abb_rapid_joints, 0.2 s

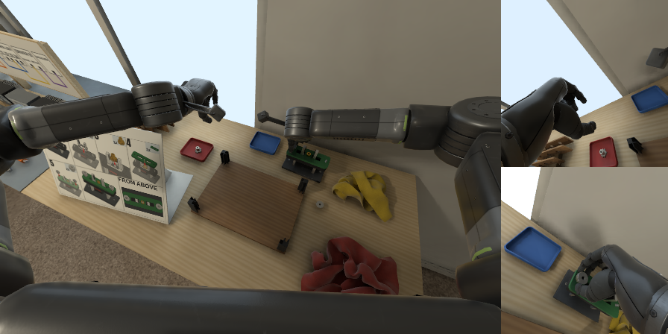R joints 85 29 -106 97 44 -77 103, 525 -129 97, 0 -1 -100, 93 -38 0, 21, tips 14 28 125, 24 64 126, 6 65 126, -10 40 65, -21 39 59. L joints 82 50 -86 122 30 -65 71, 515 130 252, 36 -7 -93, -91 21 -36, 26, tips 15 -18 125, 15 -75 126, 6 -43 74, -10 -40 66, -21 -39 60. Torso joints 344. Base. Head 2 55. Camera 69 3 625, 56 2 -83, 4 -100 0
T_ROB_R: MoveAbsJ [84.9,29.0,-106.4,97.4,44.2,-77.3,102.8], vmax, fine, tool0;
T_ROB_R: g_MoveTo 20.8;
T_ROB_R: Set_thumb [14.5,28.4,124.8];
T_ROB_R: Set_index [24.2,63.9,125.8];
T_ROB_R: Set_middle [6.3,64.5,125.8];
T_ROB_R: Set_ring [-10.0,40.1,64.9];
T_ROB_R: Set_little [-21.5,38.8,58.6];
T_ROB_L: MoveAbsJ [82.3,49.6,-85.7,121.6,30.4,-65.2,70.9], vmax, fine, tool0;
T_ROB_L: g_MoveTo 26.0;
T_ROB_L: Set_thumb [14.9,-18.2,124.7];
T_ROB_L: Set_index [15.4,-75.2,125.7];
T_ROB_L: Set_middle [6.1,-43.2,74.0];
T_ROB_L: Set_ring [-9.9,-40.3,66.0];
T_ROB_L: Set_little [-21.4,-38.9,59.9];
Set_torso [344.4];
Set_base [0.0,0.0,0.0];
Set_head [2.1,55.1];

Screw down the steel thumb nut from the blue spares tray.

T_ROB_R: MoveAbsJ [85.5,31.1,-107.4,99.0,42.8,-72.3,98.5], vmax, fine, tool0;
T_ROB_R: g_MoveTo 17.9;
T_ROB_R: Set_thumb [15.5,30.4,123.8];
T_ROB_R: Set_index [23.2,61.9,124.8];
T_ROB_R: Set_middle [6.3,63.5,124.8];
T_ROB_R: Set_ring [-10.3,40.7,66.6];
T_ROB_R: Set_little [-21.3,38.8,60.0];
T_ROB_L: MoveAbsJ [82.3,49.7,-85.7,121.5,30.5,-65.1,70.8], vmax, fine, tool0;
T_ROB_L: g_MoveTo 26.1;
T_ROB_L: Set_thumb [15.0,-18.0,124.7];
T_ROB_L: Set_middle [5.7,-43.2,73.4];
T_ROB_L: Set_ring [-9.9,-40.3,65.3];
T_ROB_L: Set_little [-21.2,-38.9,60.0];
